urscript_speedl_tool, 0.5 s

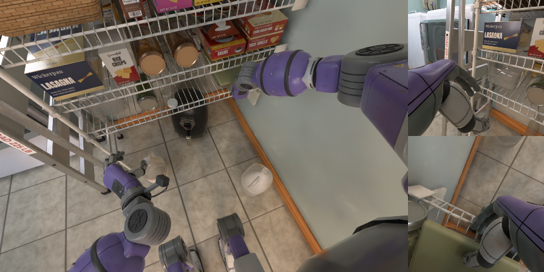R 151 547 560, -12 37 92, 14 92 -36, 45, tips 15 16 124, 23 75 125, 7 76 125, -10 40 66. L -216 473 167, -7 71 70, 93 30 -21, 50, tips 15 -14 124, 24 -79 125, 7 -79 126, -10 -40 66. Camera 1125, 0 88 47, 100 0 0

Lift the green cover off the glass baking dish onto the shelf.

speedl(in_tool([0.004, -0.013, -0.018, 0.00, 0.00, 0.00]), a=5) # right
rq_move(178) # right
set_thumb([0.001, 0.005, 0.000]) # right
set_index([0.000, 0.000, 0.000]) # right
set_middle([0.000, 0.000, 0.000]) # right
set_ring([0.000, 0.000, 0.000]) # right
speedl(in_tool([0.000, 0.000, 0.000, 0.00, 0.00, 0.00]), a=5) # left
rq_move(120) # left
set_thumb([0.000, 0.000, 0.000]) # left
set_index([0.000, 0.000, 0.000]) # left
set_middle([0.000, 0.000, 0.000]) # left
set_ring([0.000, 0.000, 0.000]) # left
